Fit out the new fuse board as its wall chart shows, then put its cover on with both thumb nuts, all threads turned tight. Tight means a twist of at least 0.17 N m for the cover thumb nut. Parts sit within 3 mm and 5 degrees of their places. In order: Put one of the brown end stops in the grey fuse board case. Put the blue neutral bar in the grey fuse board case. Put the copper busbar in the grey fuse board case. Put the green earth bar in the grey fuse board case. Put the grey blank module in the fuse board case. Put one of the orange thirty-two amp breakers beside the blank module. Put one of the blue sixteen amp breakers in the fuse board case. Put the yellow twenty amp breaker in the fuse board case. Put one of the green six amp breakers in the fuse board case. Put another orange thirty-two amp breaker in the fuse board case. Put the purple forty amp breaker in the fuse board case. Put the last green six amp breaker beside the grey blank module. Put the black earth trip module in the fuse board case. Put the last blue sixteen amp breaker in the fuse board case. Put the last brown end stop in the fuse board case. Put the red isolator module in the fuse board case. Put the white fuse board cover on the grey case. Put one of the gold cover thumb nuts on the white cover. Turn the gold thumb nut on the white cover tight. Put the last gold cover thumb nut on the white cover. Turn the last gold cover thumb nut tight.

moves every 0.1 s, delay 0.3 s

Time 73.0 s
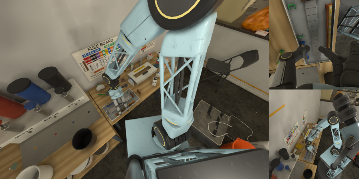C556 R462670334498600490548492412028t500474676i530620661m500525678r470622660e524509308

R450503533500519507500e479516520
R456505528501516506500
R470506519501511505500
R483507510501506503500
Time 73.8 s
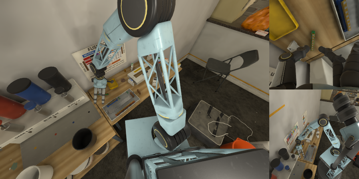C557 R425673357480598493505493400029t500473676i530625657m500525678r470624657e508520324

hold
R500507500t500503500m500498500
R500514501500501500500t500505500m500496500
R500518501
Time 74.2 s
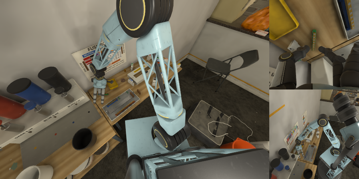C556 R424673358479598493504494400029t500473676i530625657m500525678r470624657e507521325

R500515500t500504500m500496500
R500509499t500502500
R500505499t500506498i500497502m500490497r500498502
Rt500501500i500500499m500499500r500500499
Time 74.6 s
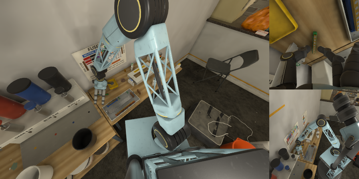C557 R424679358479598493503494400021t500477676i530625657m500522678r470624657e505523327

Rt500504499i500499500m500494499r500499500
R501500500t500498501i500503498m500504502r500502498
Rm500503501r500503497
Rr500503497
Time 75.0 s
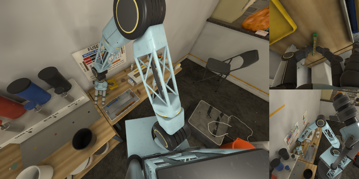C556 R424681358479598494503494400012t500480675i530623658m500516677r470622659e504524329

Rr500505496
Rt500501500m500499500
Rt500505500m500496500
R500499499
Rm500496500r500502498
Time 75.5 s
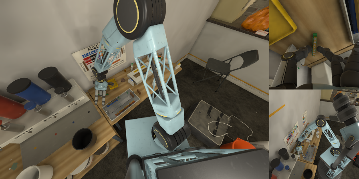C556 R424681358479598494503494400017t500479676i530625657m500519678r470619662e504524329

Rt500505500m500496500
Rm500496500
Rt500505500m500496500
Rt500502499i500499501m500496498
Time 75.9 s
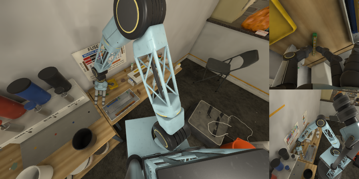C556 R424681358479598494503494400009t500483676i530625657m500515678r470623659e504524329

Rt500505497i500496503m500490495r500499500
Rt500509495i500492507m500484492r500496504
Rt500510495i500493506m500484493r500493506
R501499500t500511495i500492506m500484493r500493505
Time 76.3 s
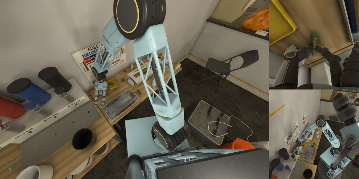C556 R424681358479598494503494400004t500486676i530625657m500514678r470622660e504524329

R501493500t500510496i500492506r500493505
R502485500500502500500i500492506r500493505
R509478499501513500500i500492505r500493505
R518476498501526500500i500493505
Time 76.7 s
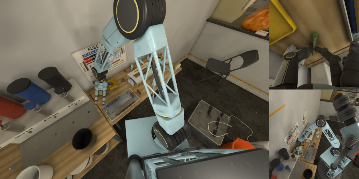C556 R424681358479598494503494400002t500486675i530617664m500512677r470615666e504524329

R526481496500536500500r500499501
R529489496500541499500i500496502r500501499
R528496497500540499500i500501499
R524498497500536499500e493490465
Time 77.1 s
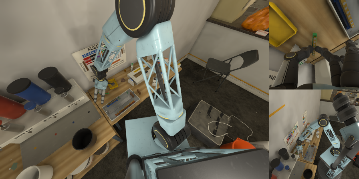C557 R428673357478598498485495401002t500486675i530607671m500512677r470607671e508518320

R524499498500533499500i500498501e491493468
R522500497500532499500
R521499497501531499500
R520500498501530499500
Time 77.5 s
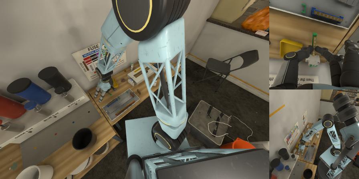C556 R439670357480598509435494425002t500486675i530606671m500512677r470604673e508512305

R520500498500530499500i500498501
R520500498500530499500
R522500498500532499500
R523500497501534499500i500498501
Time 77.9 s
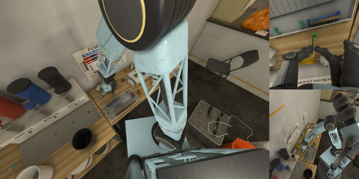C556 R448670356487598517408494461002t500486675i530602673m500512677r470603673e505510294

R523500498501536499500
R526500498500539499500e484503479
R528502498500541499500
R527506498500540499500
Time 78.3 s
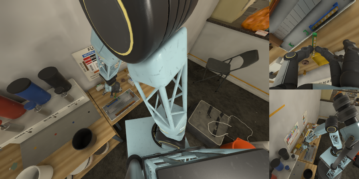C556 R457670355496598521400495506002t500486675i530601674m500512677r470603673e502510286

R522510498500535500500
R515513499500522500500
R507512500500510499500
R503509500500503499500
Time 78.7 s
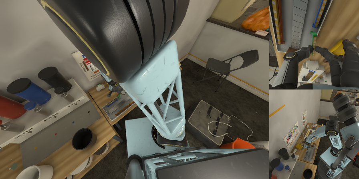C556 R468671354508598519419495559002t500486675i530600675m500512677r470603673e495511279

hold
R501501500
hold
hold
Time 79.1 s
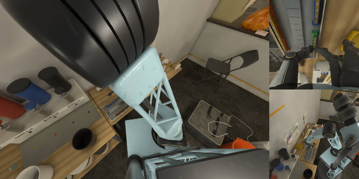C556 R473676354512598517433495574002t500486675i530600675m500512677r470603673e489514280

hold
hold
R500501500501500500500
hold
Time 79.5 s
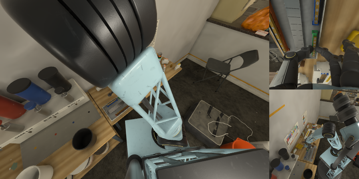C556 R473677354512598517433495574002t500486675i530600675m500512677r470603673e489515280

R500502500501500501500
R500502501
R500503500
R500504500
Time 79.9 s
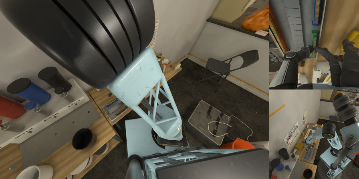C556 R473677354512598518433494574002t500486675i530600675m500512677r470603673e489515280

R500505500
R500505500
hold
hold
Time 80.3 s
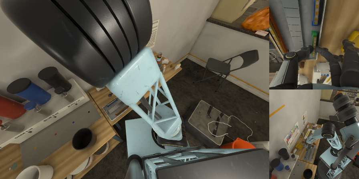C556 R473679354511598519433494574002t500486675i530600675m500512677r470603673e488515281

hold
R500501500t500508497i500499500m500488495r500504498
R500501500500499500500t500503499m500496499r500501499
Rt500499500i500501500m500501500r500499500
R500500500500500500500i500501500r500499501
